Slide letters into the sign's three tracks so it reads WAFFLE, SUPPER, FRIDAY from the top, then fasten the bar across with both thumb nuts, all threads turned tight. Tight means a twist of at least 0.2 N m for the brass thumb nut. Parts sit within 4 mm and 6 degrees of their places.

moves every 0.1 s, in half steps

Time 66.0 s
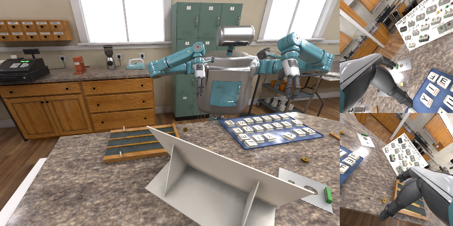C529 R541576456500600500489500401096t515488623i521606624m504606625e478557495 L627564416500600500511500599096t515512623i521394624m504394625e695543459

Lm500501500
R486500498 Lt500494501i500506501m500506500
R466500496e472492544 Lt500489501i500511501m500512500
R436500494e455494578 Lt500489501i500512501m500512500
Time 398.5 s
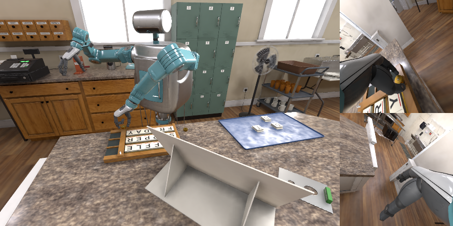C529 R355557486500600500442500418096t515488623i521606624m504606625e356548567 L433622435500600500595500531019t515477624i516430626m506457574e501527409

L503500496500394500500
L502500500500394500500
L498500502498396500500t500499500i500502500e437564528
L498500500498396500500t500497500i500504499
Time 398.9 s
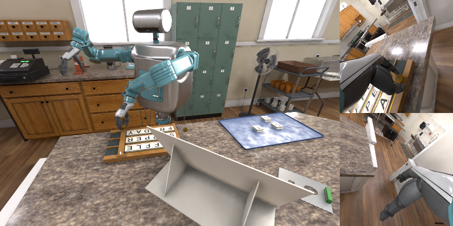C529 R355557487500600500442500418096t515488623i521606624m504606625e357548567 L433622435500600501546499589018t515477624i516430626m506457574e493542411

L498500500498396500500t500499500i500502500
L498500502498416500500t500496500i500505500
L498500502498444500500t500496500e470522523
L498500500498472502500
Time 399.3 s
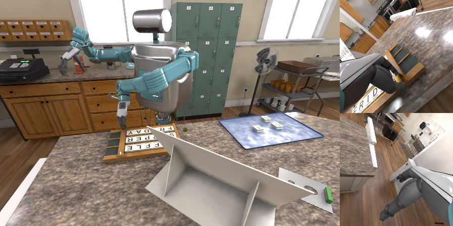C529 R355557486500600500442500418096t515488623i521606624m504606625e356548567 L433622435500600500485500599012t515472624i516434626m506457574e484551418

Li500504499
Lt501490497i502512496m500500498
L500500500500500500500t502482494i503520493m500500497
Lt501484495i502517494
Lt500494499i500507499m500500501
L498498500t500502500i500499500
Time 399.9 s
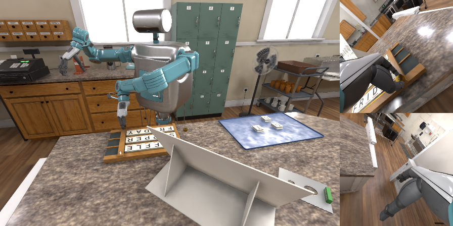C529 R355557486500600500442500418096t515488623i521606624m504606625e356548567 L433622435500600500483500599009t515470624i515436625m506457572e483551418

L500494500t500502500i500498500m500500502
L500490500t500503500i500498500
L500486500t500503500i500497500
L500484500t500505500i500495500
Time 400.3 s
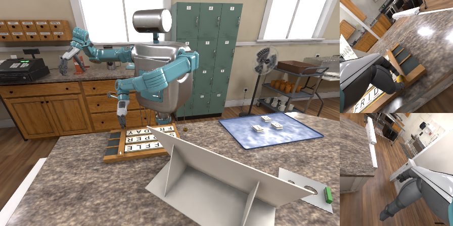C529 R355557486500600500442500418096t515488623i521606624m504606625e356548567 L433620435500600500483500599013t515473624i515434625m506457574e483550418

L500484500i500495500
L500488500t500503500
L500494500t500502501
hold
